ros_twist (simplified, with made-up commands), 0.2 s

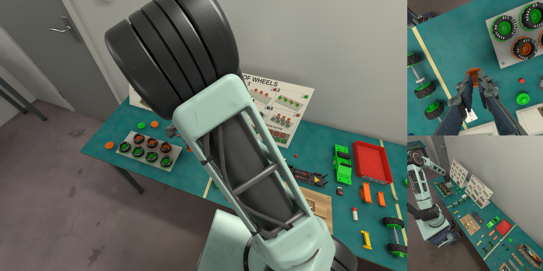R 334 351 135, 0 1 -100, 9 100 1, 12. Base. Camera -13 160 767, 53 20 -82, 35 -94 0

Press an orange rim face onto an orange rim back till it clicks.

twist: {linear: {x: 0.000, y: 0.000, z: 0.000}, angular: {x: 0.00, y: 0.00, z: 0.00}}
gripper: {position: 0.007}
cmd_vel: {linear: {x: 0.000, y: 0.146}, angular: {z: 0.00}}
